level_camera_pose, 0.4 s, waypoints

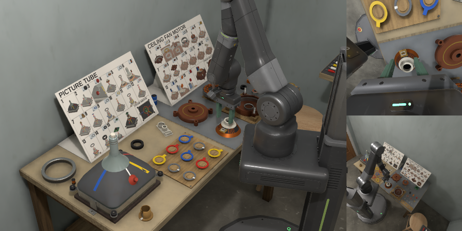R 208 1115 1549, 0 100 -1, -71 1 71, 52. Base. Camera 1198, 0 58 81, 100 0 0
R552779637500600499429501571052 B500500500

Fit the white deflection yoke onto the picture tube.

R558780646500600499427501568052
